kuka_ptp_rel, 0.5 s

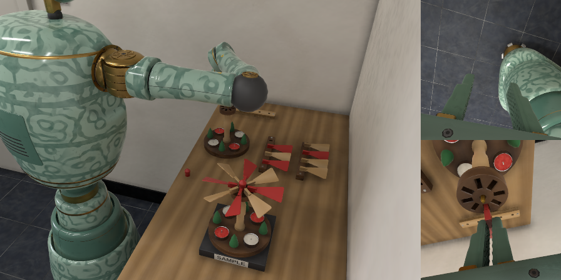R joints 96 77 -97 127 -134 73 -160, 460 -317 988, 45 11 -89, -26 96 -1, 6. L joints 58 -24 122 141 111 114 -145, 125 379 799, 0 0 -100, 33 -95 0, 44. Torso joints 334. Base. Camera -536 -897 1631, 67 45 -59, 55 -83 0

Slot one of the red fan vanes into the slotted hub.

R: PTP_REL {A1 -1.33, A2 2.37, A3 0.29, A4 1.69, A5 -1.29, A6 -4.23, A7 2.52}
R: GRIP(0.0)
L: PTP_REL {A1 -0.02, A2 0.01, A3 0.04, A4 0.04, A5 0.02, A6 0.07, A7 -0.08}
